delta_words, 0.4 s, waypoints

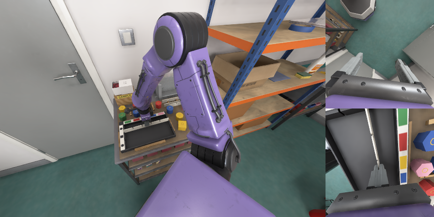R -100 554 396, 1 100 0, -31 0 95, 2. L -548 280 -149, 0 100 0, -64 0 -77, 94. Base. Head -50 47. Camera 1380, 0 73 69, 100 0 0

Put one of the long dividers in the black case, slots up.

R down 12 away 2 tipaway 0 close 2 L right 0 B500500500
